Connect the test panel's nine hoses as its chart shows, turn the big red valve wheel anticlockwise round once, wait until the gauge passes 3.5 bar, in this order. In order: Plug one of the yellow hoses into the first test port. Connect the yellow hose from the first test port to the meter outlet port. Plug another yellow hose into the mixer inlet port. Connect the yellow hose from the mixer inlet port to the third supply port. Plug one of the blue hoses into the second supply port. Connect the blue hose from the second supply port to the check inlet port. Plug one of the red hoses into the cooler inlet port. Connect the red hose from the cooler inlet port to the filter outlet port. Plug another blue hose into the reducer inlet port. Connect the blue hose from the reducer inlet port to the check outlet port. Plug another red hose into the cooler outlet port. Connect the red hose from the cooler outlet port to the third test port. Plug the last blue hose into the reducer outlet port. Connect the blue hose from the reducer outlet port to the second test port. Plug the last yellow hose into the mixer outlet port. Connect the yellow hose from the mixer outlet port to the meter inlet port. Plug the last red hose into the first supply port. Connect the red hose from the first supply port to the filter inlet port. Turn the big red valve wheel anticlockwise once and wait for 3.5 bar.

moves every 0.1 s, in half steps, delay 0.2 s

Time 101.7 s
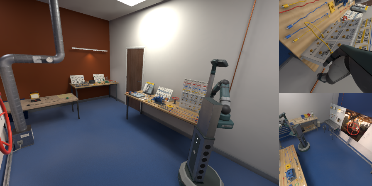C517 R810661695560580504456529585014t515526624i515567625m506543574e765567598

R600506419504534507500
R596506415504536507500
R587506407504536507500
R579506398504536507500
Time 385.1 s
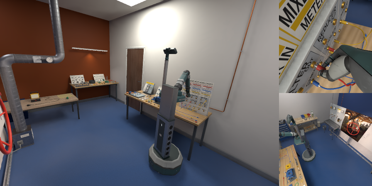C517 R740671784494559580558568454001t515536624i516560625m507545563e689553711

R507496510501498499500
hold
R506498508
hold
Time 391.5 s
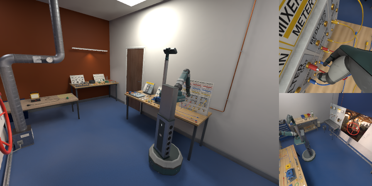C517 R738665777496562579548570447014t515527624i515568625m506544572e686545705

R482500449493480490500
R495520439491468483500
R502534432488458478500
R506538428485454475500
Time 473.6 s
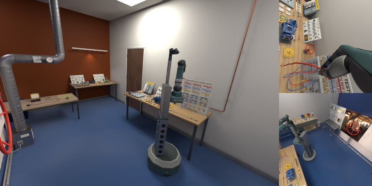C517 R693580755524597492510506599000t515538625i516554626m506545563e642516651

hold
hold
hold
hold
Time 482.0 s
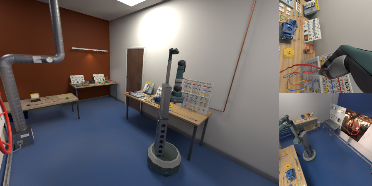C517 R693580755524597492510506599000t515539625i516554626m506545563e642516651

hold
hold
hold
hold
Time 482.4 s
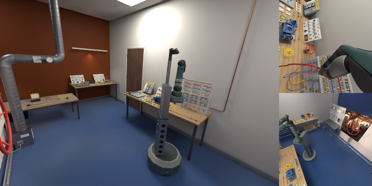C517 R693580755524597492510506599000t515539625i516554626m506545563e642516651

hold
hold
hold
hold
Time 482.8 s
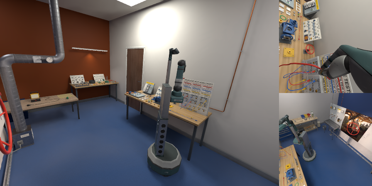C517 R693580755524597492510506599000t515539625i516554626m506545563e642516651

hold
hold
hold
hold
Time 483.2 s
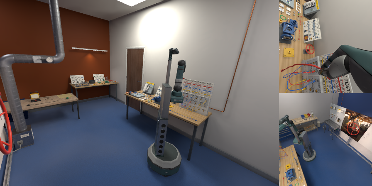C517 R693580755524597492510506599000t515539625i516554626m506545563e642516651

hold
hold
hold
hold
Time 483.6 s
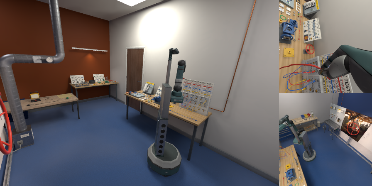C517 R693580755524597492510506599000t515539625i516554626m506545563e642516651

hold
hold
hold
hold
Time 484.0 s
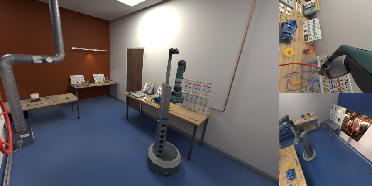C517 R693580755524597492510506599000t515539625i516554626m506545563e642516651

hold
hold
hold
hold
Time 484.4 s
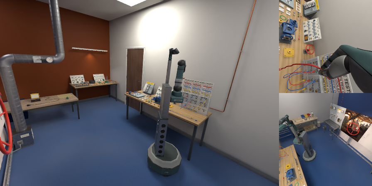C517 R693580755524597492510506599000t515539625i516554626m506545563e642516651

hold
hold
hold
hold
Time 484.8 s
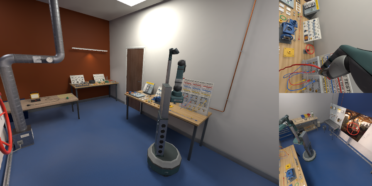C517 R693580755524597492510506599000t515539625i516554626m506545563e642516651

hold
hold
hold
hold
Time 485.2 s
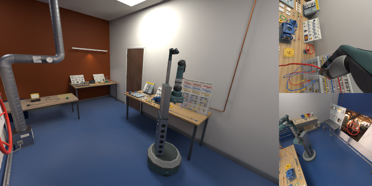C517 R693580755524597492510506599000t515539625i516554626m506545563e642516651

hold
hold
hold
R494502497499504504500
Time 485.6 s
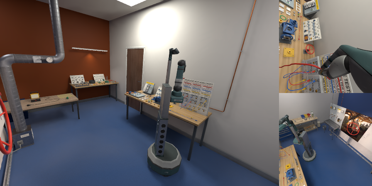C517 R693580755524597492510506599000t515539625i516554626m506545563e642516651

R489504492497508509500
R481506488496512513500
R474508483493516516500
R467512477490522521500
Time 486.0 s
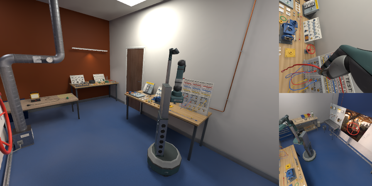C517 R691580754520597489514508599000t516539625i516554626m506545563e642516651

R461514474488526524500
R457514472486528526500t501513496i503485495
R457518472488530524500t501515495i503483494
R457532472486530523500t501517494i503481493
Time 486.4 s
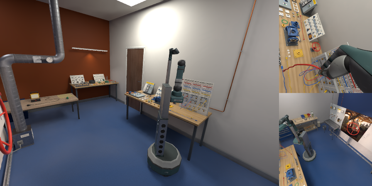C517 R684583749504598482527517595000t515539625i516554626m506545563e642516650

R459548474486528520500t500515495i502483494
R470566482489520514500t500513496i502485495
R481580490492512509500t500515495i501484494
R490584496t500513496i502486495
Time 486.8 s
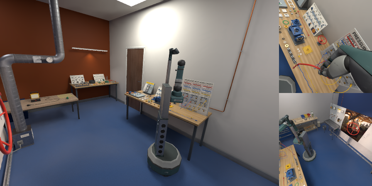C517 R673592742481594473544533584000t516539625i517554626m506545563e642516650

R497580500t500515495i502483494
R499570499t501516494i503481493
R500556500t502518493i504478492
R500538500t502520492i505477491
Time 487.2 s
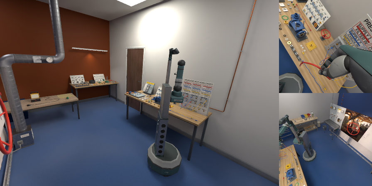C517 R671608741478593471546537581000t515540625i516555627m506545563e643516654

R501526499t502518493i504479492
R501518499t501512496i503485495
R499514499i503486495
R499514499
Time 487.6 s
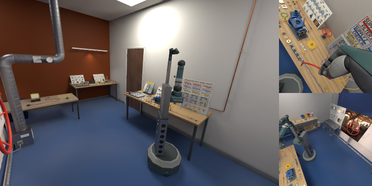C517 R671617741478593471546536581000t515539625i516554626m506545563e645517658

R500514500t500512496i501486495
R500512500
R500512500
R500512500
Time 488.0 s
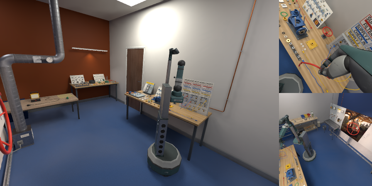C517 R671621741478593471546536581000t516539625i516555627m506545563e646517660

R500512500
R500514500
R499514499
R499514499
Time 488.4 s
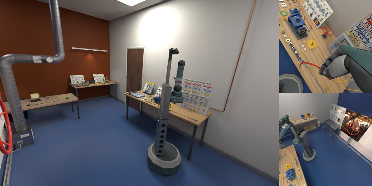C517 R671623742478593471546536581000t515539625i516555627m506545563e646517661

R501512499500502500500
R510506490500504500500
R519502480500508500500
R529500467500512500500
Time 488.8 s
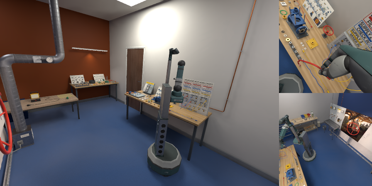C517 R672627741477593471547536581000t515539625i516555627m506545563e647518663

R539502454500514500500
R551508441500514497500
R558518428499510496500t501512496i503484495
R557528424496498493500t501514495i503482494
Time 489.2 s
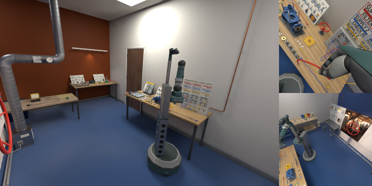C517 R677627735475593473553536577000t515539625i516555627m506545563e646517659

R557536424494488492500t501516494i503480493
R555542423493486490500t501519493i503479492
R554548424491486492500t501521492i503478491
R554554430493490493500t499523491i500476490
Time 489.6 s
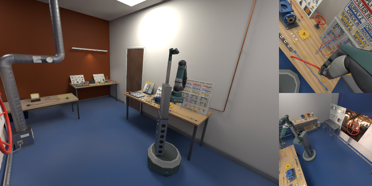C517 R689633720479594471555535576000t516539625i517554626m506545563e647517656

R553562434494496494500
R551568438496504496500
R550572443497508497500
R550574443497508497500
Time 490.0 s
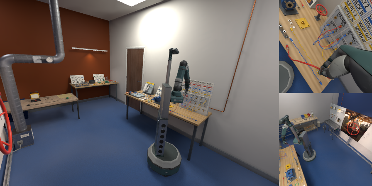C517 R700644705486593465552537577000t516538625i517553626m506545563e653518660

R549576444497508497500
R547578445500508494500
R546578447500510492500
R542580451504510487500
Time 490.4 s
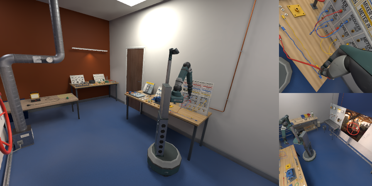C517 R710660694485592464557538573000t516539625i517553626m506545563e669523666

R537584453505508480500
R532586456507506476500
R529588458507508473500
R529590461508508472500
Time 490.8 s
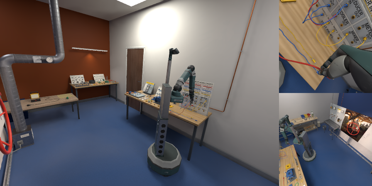C517 R719678684491594467566531569000t516539625i517554626m506545563e688534670

R528590463507506470500
R526590464505506472500
R526592464502504474500
R525594466497500477500
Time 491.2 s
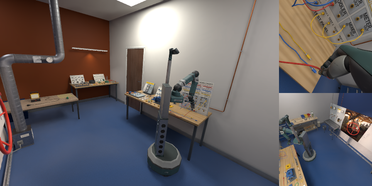C517 R726697676508596472574513566000t516539625i517554626m506545563e708554671

R522594471494496483500
R518590476493494487500
R514580480491494492500
R508548489494496494500
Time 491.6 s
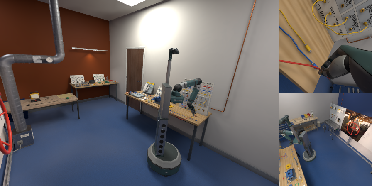C517 R732717669522593471576502565000t516539625i517554626m506545563e720580668

R503516497t501520492i503479491
Rt501515495i502484494m500500501
Rt500509497i501489496
Rt500510497m500500502
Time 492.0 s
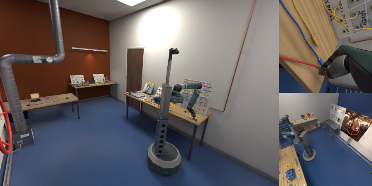C517 R734728667527591468574502567000t516539625i517554627m506545563e723593666

Rt501509497
R500504500i502488496m500499502
R501522499
R503540497
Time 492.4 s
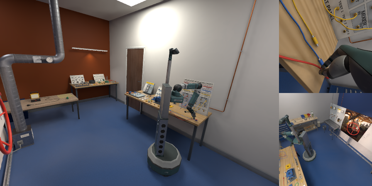C517 R734728667527591468574502567000t515539625i516555627m506545565e723593666

R501538499
R500524500
R500510500
hold
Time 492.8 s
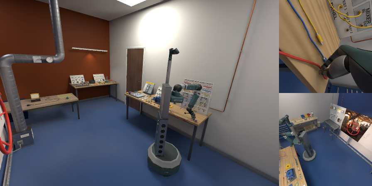C517 R734735666527591468574502567000t515539625i516555627m506544566e724601666

R499500499
hold
hold
R503492500
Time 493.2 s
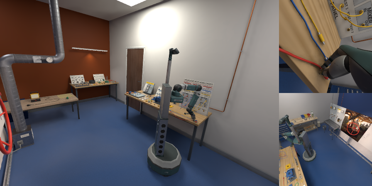C517 R734736666527591468574502567000t515539625i516555627m506544566e724601666

R508484500
R513476498
R518472498500502500500
R525470494
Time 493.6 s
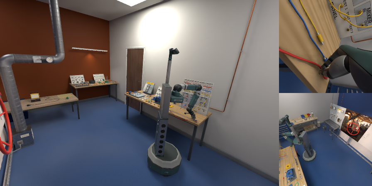C517 R735734666527591468574502567000t515539625i516555627m506544566e724599666

R530474490500504500500
R527496487500506500500
R520522486
R508532489500502500500
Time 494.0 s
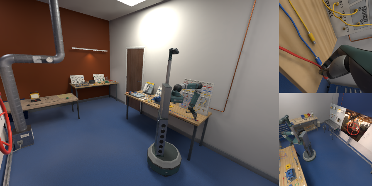C517 R740728665526591467575502566000t515539625i516555627m506544566e724592664

R498530493500502500500
R496522496
R496514499
R497508500
